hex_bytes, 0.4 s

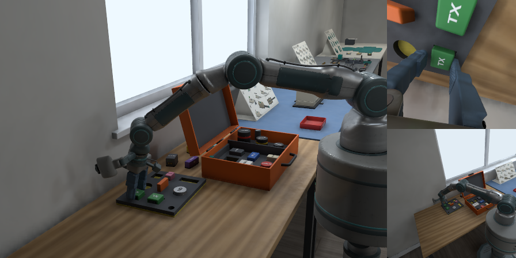R -238 648 1214, -23 97 11, -42 0 -91, 51. Base. Camera 685, -1 32 95, 100 3 0

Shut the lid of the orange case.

7B38246D77F680B83E700800800800
